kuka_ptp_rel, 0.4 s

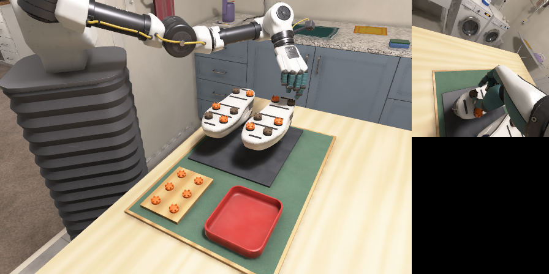R joints 60 -10 33 -42 -95 90, 638 -228 1039, 0 0 -100, 9 -100 0, 18, tips 15 24 124, 15 69 125, 6 43 74, -10 40 66, -22 39 60. Torso joints 453. Base. Camera 217 -991 1445, 15 82 -56, 98 -21 -4

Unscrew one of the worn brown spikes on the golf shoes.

PTP_REL {A1 -1.13, A2 0.22, A3 -0.57, A4 0.01, A5 1.44, A6 0.91}
GRIP(17.8)
